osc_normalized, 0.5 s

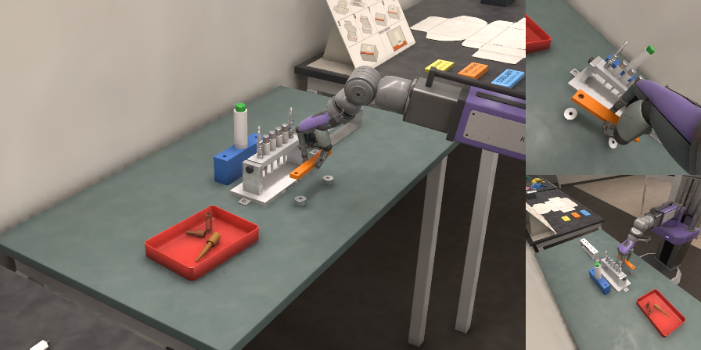R 671 222 83, 0 0 -100, 99 11 0, 1, tips 15 31 121, 16 63 122, 7 33 78, -8 29 71, -17 30 62. Base. Camera -222 1408 824, 58 -67 -47, -75 -66 0

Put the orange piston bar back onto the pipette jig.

[0.415, 0.044, 0.583, 0.000, -0.004, -0.007, 1.00, 0.000, 0.000, 0.000, 0.000, 0.000, 0.000, -0.002, -0.005, -0.031, 0.002, -0.002, -0.027, -0.005, 0.002, -0.015, 0.000, 0.000, 0.000]
